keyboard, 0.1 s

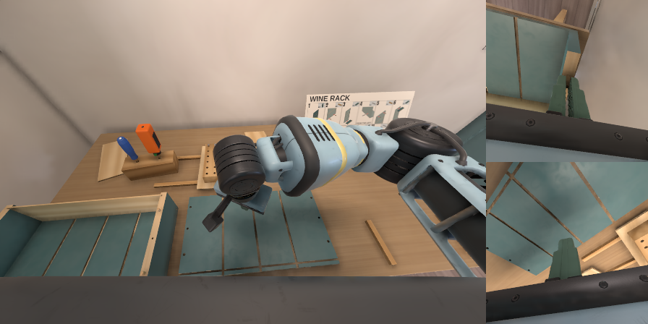R 6 398 187, 7 99 15, -91 0 42, 0. L -666 422 0, -2 98 18, -100 0 -9, 6. Base. Head 0 50. Camera 564, 0 77 64, 100 0 0

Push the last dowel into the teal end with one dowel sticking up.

L> f4 x6
